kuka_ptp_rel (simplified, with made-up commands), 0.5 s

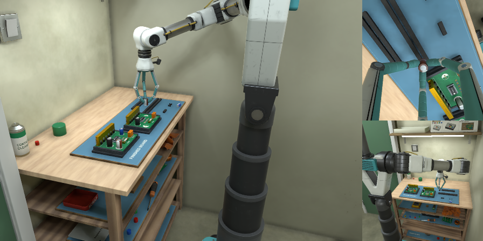R joints 68 64 -90 109 74 -74 -74, 506 -361 75, 0 0 -100, -51 86 0, 15, tips 0 -13 198, 13 7 199, -12 7 199. Torso joints 479. Base. Camera 17 828 567, 23 -88 -42, -96 -27 3

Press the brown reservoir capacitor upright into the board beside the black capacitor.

PTP_REL {A1 0.16, A2 -1.01, A3 0.38, A4 6.28, A5 -1.43, A6 -2.47, A7 5.74}
GRIP(37.6)
SET_thumb({thumb_x 0.0, thumb_y 14.5, thumb_z -7.1})
SET_index({index_x -18.9, index_y -9.7, index_z -13.3})
SET_middle({middle_x 18.8, middle_y -10.1, middle_z -12.5})
